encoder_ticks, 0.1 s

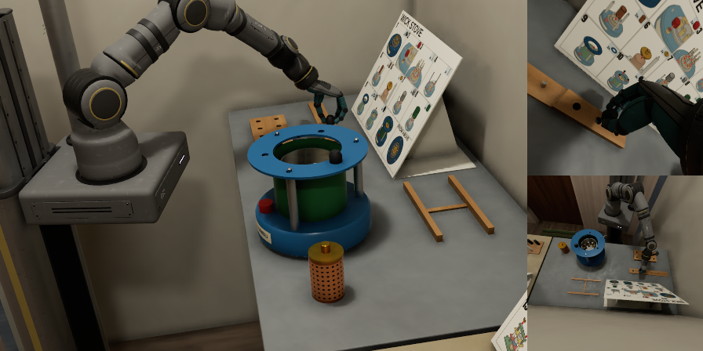R joints -43 54 6 76 -58 34 85, 495 387 56, 0 -1 -100, 100 10 0, 17, tips 13 23 104, 20 51 106, 5 53 105. Torso joints 566. Base. Camera 616 -1187 734, -17 87 -46, 98 14 -10
1553,2659,2120,2913,1392,2436,3015,17,13,23,104,20,51,106,5,53,105,566,0,0,2048

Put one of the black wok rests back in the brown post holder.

1561,2673,2132,2910,1365,2435,3037,2,14,36,100,19,44,103,5,47,102,566,0,0,2048
